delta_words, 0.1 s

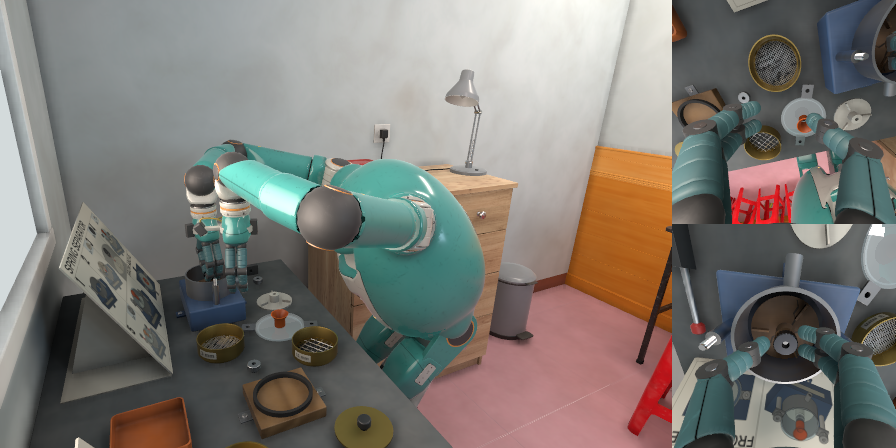R -310 463 957, 0 100 0, 59 -1 -81, 31, tips 0 -25 146, 12 23 147, -12 23 147. L -196 405 806, 0 100 0, -12 0 99, 50, tips 0 34 145, 12 -33 146, -12 -33 147. Base. Camera 1348, 1 33 95, 100 -2 0

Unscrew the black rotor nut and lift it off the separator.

R right 1 cw 28 close 1t500500500i500500500m500500500 L right 0 close 1t500500500i500499500m500500500 B500500500
